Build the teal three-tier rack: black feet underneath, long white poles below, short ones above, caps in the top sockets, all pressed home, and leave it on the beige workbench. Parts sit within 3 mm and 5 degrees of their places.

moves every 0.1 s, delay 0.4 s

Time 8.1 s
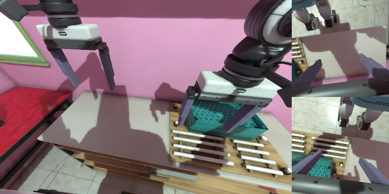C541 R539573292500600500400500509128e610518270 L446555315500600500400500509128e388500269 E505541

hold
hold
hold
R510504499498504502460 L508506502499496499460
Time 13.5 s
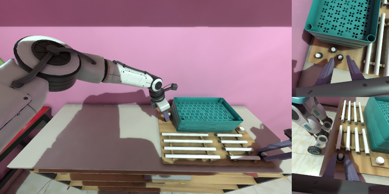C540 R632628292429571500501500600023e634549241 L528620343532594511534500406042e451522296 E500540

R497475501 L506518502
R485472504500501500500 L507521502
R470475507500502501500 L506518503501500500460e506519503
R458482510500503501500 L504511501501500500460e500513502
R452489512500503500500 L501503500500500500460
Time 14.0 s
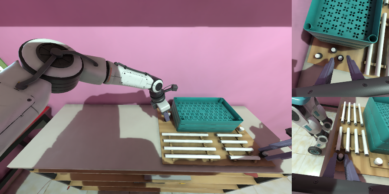C540 R631622293430571500501500600023e635547238 L529624343532594511533500406042e453526296 E500540

R450493512501503501500
R450494513501503501500 L500500501
R450494512500503501500 L500500500500500500476
R450494512500503501500 L500500500
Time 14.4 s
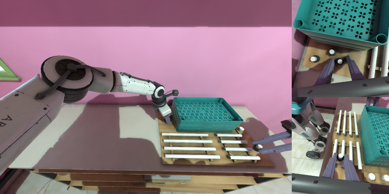C540 R614614297430571503505501600023e636544228 L531629344532594511533500406042e454532297 E500540

R450494511500503501500
R450496510500503500500
R449498508500503500500
R449500505500503501500
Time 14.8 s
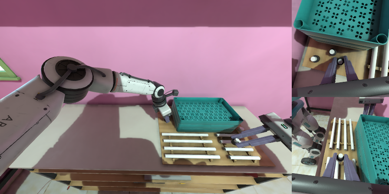C540 R592611302430571506509500600023e636543226 L531629344532594511533500406023e454532297 E500540

R449501502501503501500
R449503500501503500500
R450505497500503500500
R450507495500504501500e497501519 Le501500500
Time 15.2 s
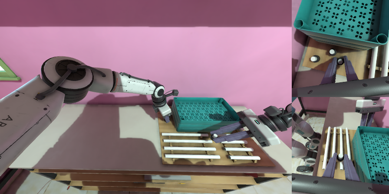C540 R569611305430571509513501599023e636544229 L531629344532594511533500406023e454532297 E500540

R451509494500504501500e496500523
R451509494500503500500
R451510493500503500500
R451509492500503500500
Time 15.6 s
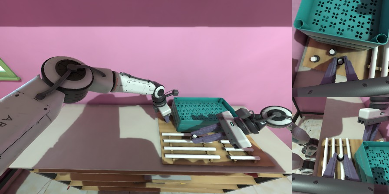C540 R547613304431571513518500598023e635545236 L531629344532594511533500406023e454532297 E500540

R451510492500503500500
R452511493500503500500
R461514494500503500500
R472518496500503501500
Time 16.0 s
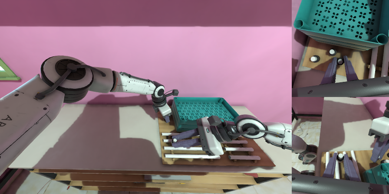C540 R525617301431571516523500597023e631546251 L531629344532594511533500406023e454532297 E500540

R485522498
R495521500
R500513500
hold
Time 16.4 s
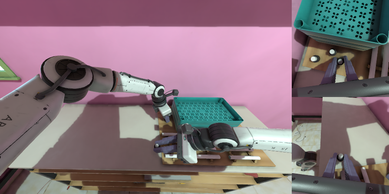C540 R507623298432571518526500597023e622553266 L531629344532594511533500406023e454532297 E500540

hold
hold
R501501501 L500488500
R500502501 L496476500
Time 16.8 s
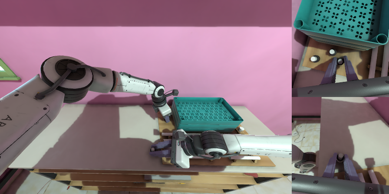C540 R506629298432570519527500596023e621557267 L531629344532594511533500406023e454532297 E500540

R500502501 L482474499
R500503500500500500519 L467480498
L456489498e462480499
L450498498e460485497
L449502498
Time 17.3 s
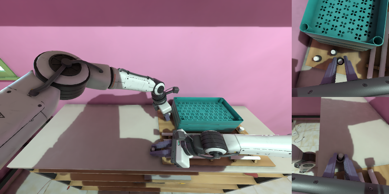C540 R506630298432570519527500596023e620558267 L529622344532594512533500406023e450525297 E500540

L448503498
L448502498
L448503498
L449503498e462497488
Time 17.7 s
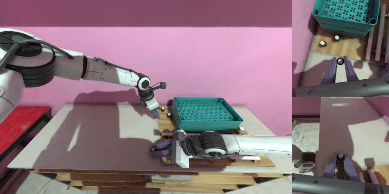C540 R506630298431570519527500596027e620558267 L509618343532594512533500406023e432518295 E500540

L449502498
L449502497
L449503497e455517482
L449503498e453526479
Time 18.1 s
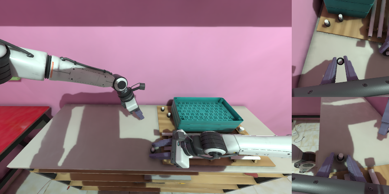C540 R506630298432570519527500596042e620558267 L486619342533594512533500406023e413517291 E500540

L448503499e458523476
L448502499e465520476
L450503499e471517477
L458509498
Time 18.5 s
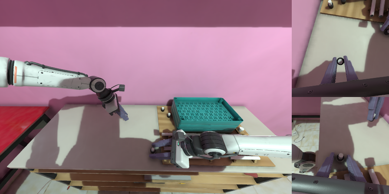C540 R506630298432570519527500596042e620558267 L463621341532594511533500406023e394524283 E500540

L469515499
L483520500
L494521500
L499513500
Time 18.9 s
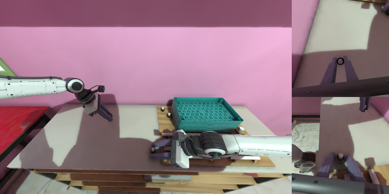C540 R506630298432570519527500596042e620558267 L441622340533594511533500406023e381532273 E500540

L501504500
L501500500
hold
R501498500
